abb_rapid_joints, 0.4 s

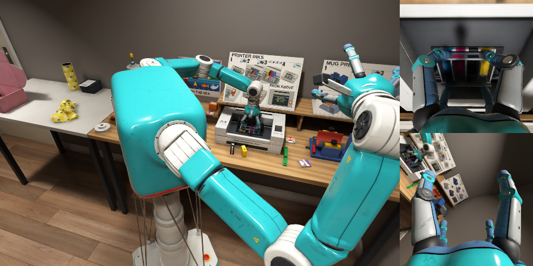R joints 33 66 43 107 -64 85 -122, 360 -399 1456, 61 79 -10, 74 -53 41, 126, tips 0 -73 123, 72 0 123, 0 72 123, -72 0 123. L joints 73 41 -82 72 -97 73 -126, 547 227 927, 4 3 -100, -99 -12 -4, 77, tips 0 46 122, 46 0 122, 0 -45 123, -44 0 123. Torso joints 547. Base. Camera -93 -723 1665, 27 77 -58, 94 -35 -1
T_ROB_R: MoveAbsJ [33.4,65.7,43.1,106.8,-64.4,84.8,-121.7], vmax, fine, tool0;
T_ROB_R: g_MoveTo 126.1;
T_ROB_R: Set_thumb [0.0,-72.6,123.2];
T_ROB_R: Set_index [72.4,0.0,123.3];
T_ROB_R: Set_middle [0.0,72.4,123.3];
T_ROB_R: Set_ring [-72.4,0.0,123.3];
T_ROB_L: MoveAbsJ [72.7,40.7,-81.8,72.0,-96.6,73.2,-126.4], vmax, fine, tool0;
T_ROB_L: g_MoveTo 77.3;
T_ROB_L: Set_thumb [0.0,46.1,122.4];
T_ROB_L: Set_index [45.7,0.0,122.5];
T_ROB_L: Set_middle [0.0,-44.6,122.7];
T_ROB_L: Set_ring [-44.4,0.0,122.7];
Set_torso [546.6];
Set_base [0.0,0.0,0.0];

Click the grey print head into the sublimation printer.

T_ROB_R: MoveAbsJ [33.4,65.6,42.8,106.6,-64.6,84.7,-121.9], vmax, fine, tool0;
T_ROB_L: MoveAbsJ [71.9,39.7,-82.4,70.7,-97.7,71.9,-126.5], vmax, fine, tool0;
T_ROB_L: g_MoveTo 62.7;
T_ROB_L: Set_thumb [0.0,7.8,109.8];
T_ROB_L: Set_index [-10.4,0.0,93.1];
T_ROB_L: Set_middle [3.0,10.5,91.7];
T_ROB_L: Set_ring [10.5,0.0,92.6];
